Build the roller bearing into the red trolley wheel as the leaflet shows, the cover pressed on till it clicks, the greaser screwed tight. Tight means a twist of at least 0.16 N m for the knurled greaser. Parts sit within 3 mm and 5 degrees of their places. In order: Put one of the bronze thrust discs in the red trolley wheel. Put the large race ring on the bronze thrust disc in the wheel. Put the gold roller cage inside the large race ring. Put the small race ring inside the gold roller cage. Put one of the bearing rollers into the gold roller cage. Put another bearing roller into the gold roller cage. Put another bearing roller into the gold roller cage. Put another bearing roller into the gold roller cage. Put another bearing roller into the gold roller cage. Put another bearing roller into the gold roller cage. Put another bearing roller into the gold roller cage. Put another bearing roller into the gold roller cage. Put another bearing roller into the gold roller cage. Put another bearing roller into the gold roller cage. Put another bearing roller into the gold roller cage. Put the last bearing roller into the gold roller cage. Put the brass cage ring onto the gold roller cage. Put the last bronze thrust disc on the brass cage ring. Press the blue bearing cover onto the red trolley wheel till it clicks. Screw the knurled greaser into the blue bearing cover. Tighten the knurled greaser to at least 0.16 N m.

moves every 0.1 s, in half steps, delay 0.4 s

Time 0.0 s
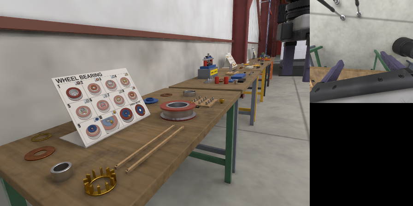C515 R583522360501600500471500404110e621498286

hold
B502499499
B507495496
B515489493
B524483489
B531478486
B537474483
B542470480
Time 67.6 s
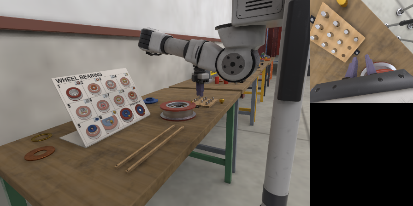C515 R563566511500600500533500405023e497488451

hold
hold
hold
R498504498
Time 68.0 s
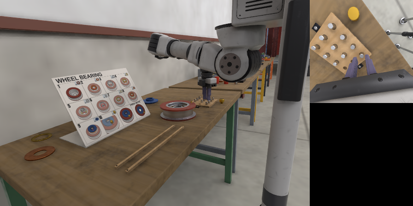C515 R572574516500600500544500410023e505493460

R495512497
R496520499
R498522500
R500516500
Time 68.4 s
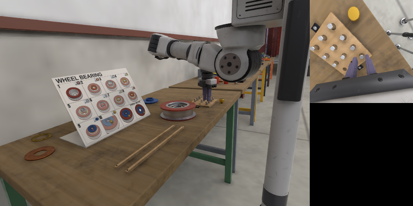C515 R573575516500600501544501410023e505493460

hold
hold
R500500500500500500487
hold
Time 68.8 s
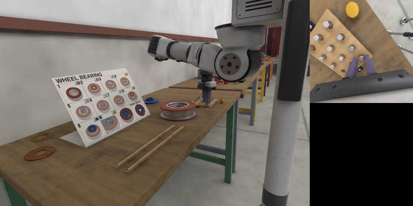C515 R572579515500600501544501410023e504495460

hold
hold
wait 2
R500494500
R500472500500500498497
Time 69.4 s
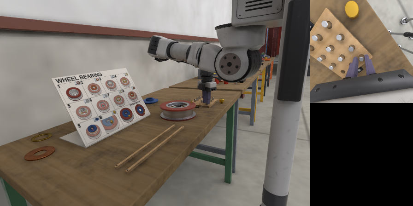C515 R572579515500600501544501410014e504495460

R500446498500500500497
R493430495500500500497
R485428489500500500497
R464442475498500500506
R447458462
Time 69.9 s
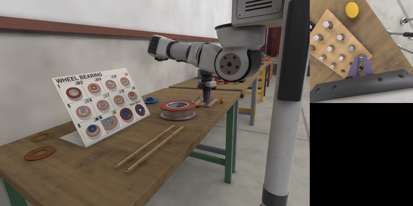C515 R572577515500600500544500410013e504494460

R431476453
R422492447
R417500443
R415502442
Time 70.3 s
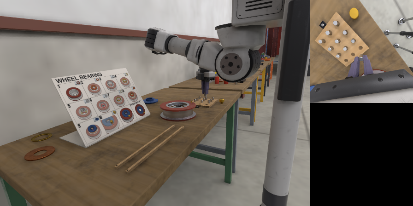C515 R568563513500600501544500410013e501487454

R417502441
R419506445
R434516454
R450526467
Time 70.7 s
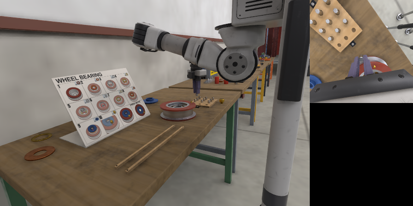C515 R553560502500600501544500410013e489484439

R474532483
R491530494
R500518498
hold
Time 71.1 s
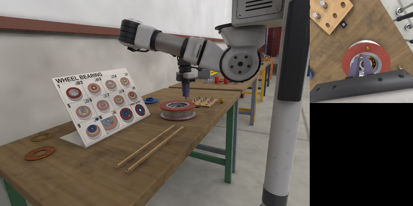C515 R536561491501600501544500410013e480484421

hold
hold
R498502502
R498504502502500500500
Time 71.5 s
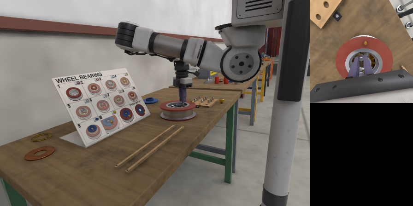C515 R533567488500600500544500410013e478486419

R498508500
R500510500
R500510500
R500510500
R500510500
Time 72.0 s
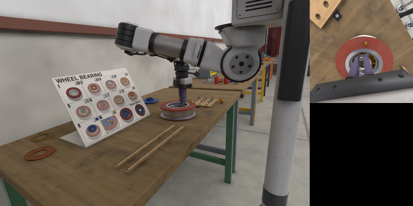C515 R533567489501600501544500410013e478487419

R500510500
R500510500
R500510500
R500508500
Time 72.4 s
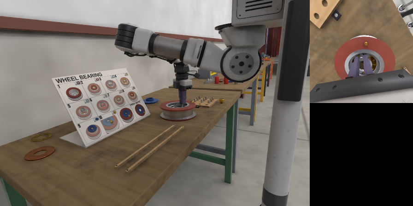C515 R533569489501600501544501410013e478488419

hold
hold
hold
R500500500500500500515
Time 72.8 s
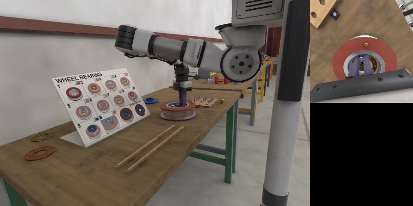C515 R533572488501600501544501410013e478489420

R500500500500500500506
hold
hold
R500490500
R500472500
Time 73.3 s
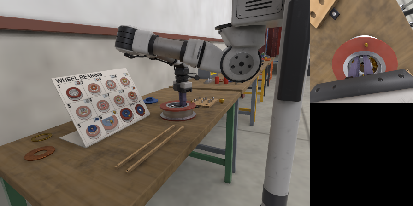C515 R533572488501600501544501410014e478489420

R509460514500500500504
R522462540
R538474568
R549488588
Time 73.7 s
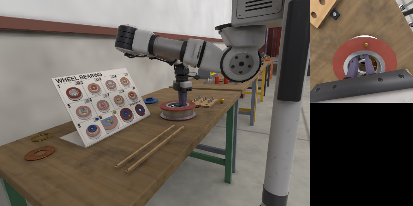C515 R533571488501600501544501410019e478489419

R554496597
R557498601
R557498601
R555500601
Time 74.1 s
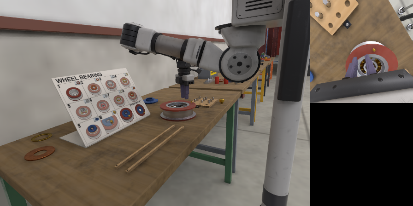C515 R538564498501600501544500410023e481486426

R552510596
R549524588
R536540566
R520554539
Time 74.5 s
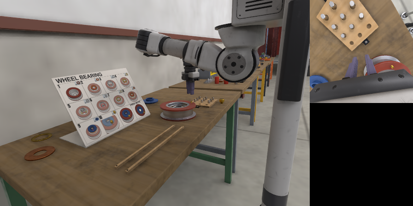C515 R550564520501600500544500410023e493489447

R508546517
R501524506
hold
hold
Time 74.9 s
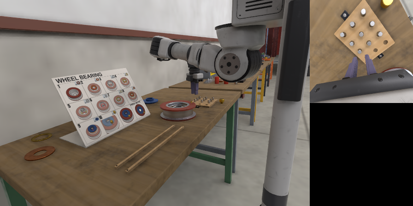C515 R559570535500600500544499410023e506495462

hold
R500508500
R502516500
R502524500
R502524500
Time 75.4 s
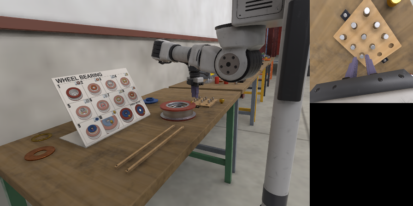C515 R560575537500600500544500410023e508499464

R500516500
R500506500
hold
R500500500500502500487
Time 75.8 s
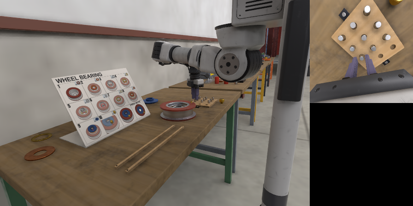C515 R560578537500600500544500410023e508500464

hold
hold
hold
R500496500
R500472500
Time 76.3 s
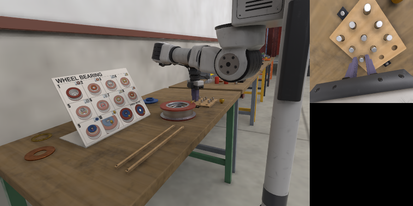C515 R560580537500600500544500410023e508501464

R499446496500498500497
R491434486498498502497
R480436473500500502497
R463448450500502500506
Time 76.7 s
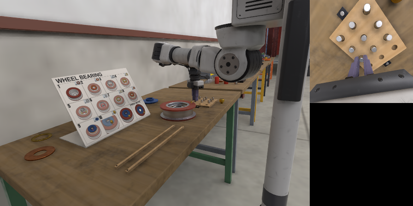C515 R560579537500600500543500410013e508501464

R445460430
R436474415
R433486412
R433494410
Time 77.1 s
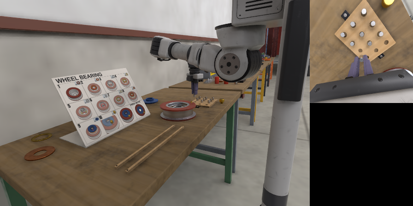C515 R558567534499600501544501410013e506494461

R433498410
R433502410
R433504410496500501500
R433506412
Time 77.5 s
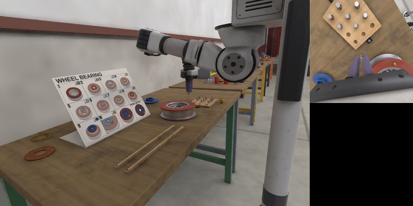C515 R547561520500600501543501410013e492488445

R433508414
R439516421
R450522435
R472528463
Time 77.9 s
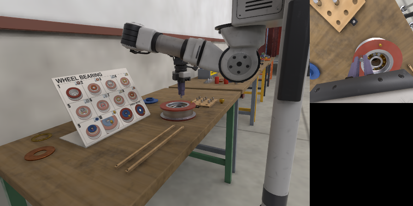C515 R531560499500600501543501410013e481485425

R491528487
R500518498
hold
hold
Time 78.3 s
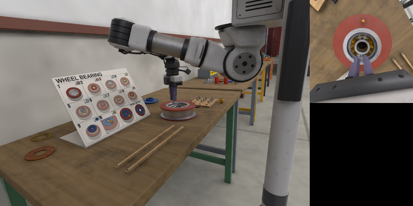C515 R519563483500600501543501410013e475486405

hold
R500500502
R500502502
R500506502
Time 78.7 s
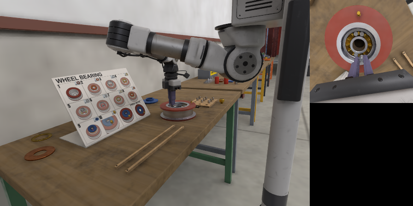C515 R518567481500600500543500410013e475487404

R500508502
R500510502
R500510500
R500510500
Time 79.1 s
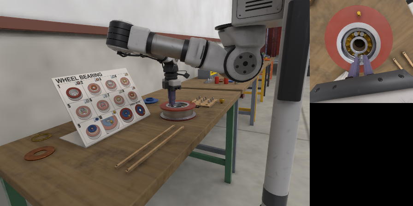C515 R518567481500600500543500410013e475487404

R500510500
R500512500
R500512500
R500510500
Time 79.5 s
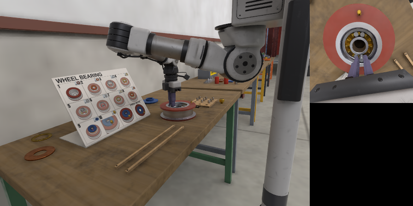C515 R518569481500600500543500410013e474488405

hold
hold
R500500500
hold
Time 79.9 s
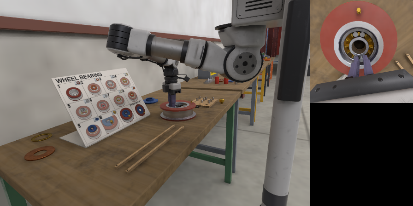C515 R518572481500600500543500410013e474490405

R500500500500500500514
R500500500500500500506
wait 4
R500496500
R500480500
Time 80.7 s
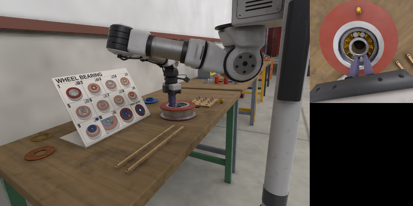C515 R518572481500600500543500410021e474490405

R505464503500500500504
R528464525500492498500
R551474549502484498500
R569486568500480500500
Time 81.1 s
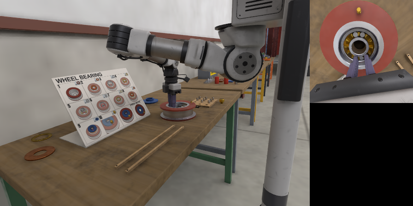C515 R518572481500600500543500410019e474490405

R579492576500478500500
R583494579500478500500
R583496579502478500500
R581498579502478500500
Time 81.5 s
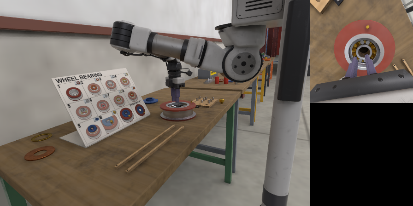C515 R525565488501600500550500413023e476487411

R581502579502476500500
R581506579502476500500
R581510577502478500500
R579520576502478498500
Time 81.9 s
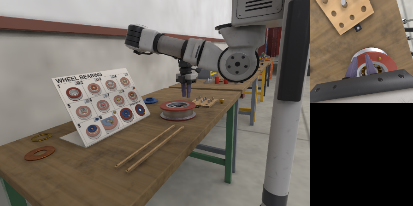C515 R542564505500600500563500422023e485486433

R571532569502478498500
R551542551502482500500
R528544529500488500500
R511530512500494500500
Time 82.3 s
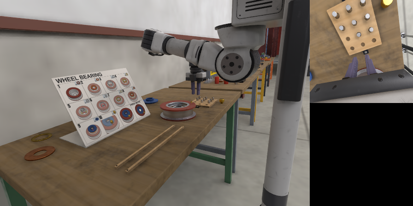C515 R559566521500600500575500434023e498489452

hold
R500502500502500500500
hold
hold
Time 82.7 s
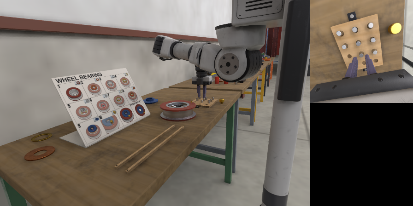C515 R569574530500600499583499444023e510495464

R500504498
R497512496
R497520496
R500524498
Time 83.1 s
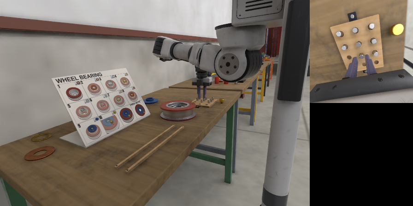C515 R569575530500600500583500444023e510496464

R500516500
hold
hold
R500500500500500500487
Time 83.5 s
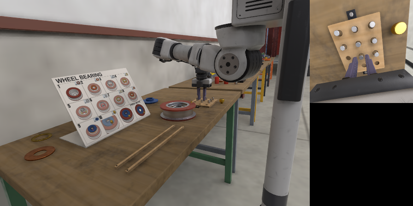C515 R568578530500600500583500444023e509497464

hold
hold
hold
R500496500
R500472500
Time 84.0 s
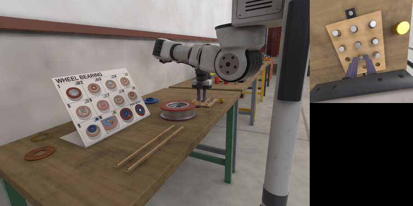C515 R568579530500600500583500444023e510498464

R500446498500500500497
R492432489500500500497
R479434478500500500497
R459446461500500500497
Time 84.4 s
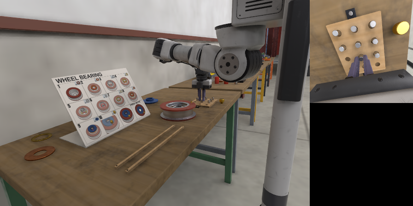C515 R568579530500600500583500444013e510498464

R444460444500500500506
R431476432
R426486427498500500500
R423496424
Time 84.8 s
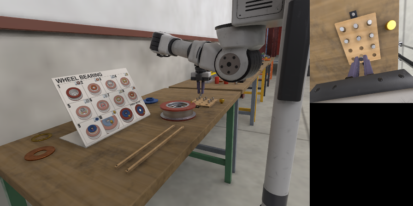C515 R566565527500600500583500444013e507491461

R423502424e436510417
R423504424e437520413
R424508426e450512414
R433516434e462506422
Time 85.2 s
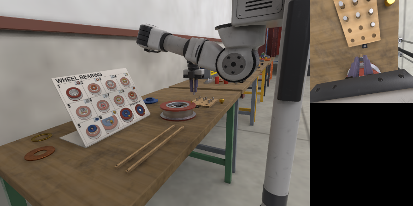C515 R551560513500600501583500444013e495485447

R448524447
R472528471
R490528490
R498518500
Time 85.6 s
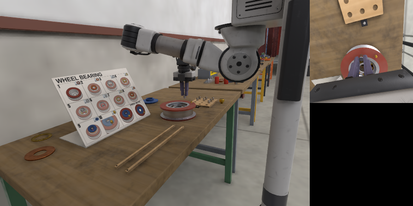C515 R535561497500600501583500444013e482487428

hold
hold
hold
R500502500
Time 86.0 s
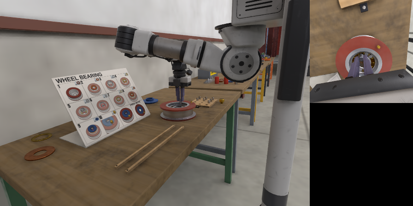C515 R530567491500600500583500444013e478489419

R500504500
R500508500
R500510500
R500510500
R500510500
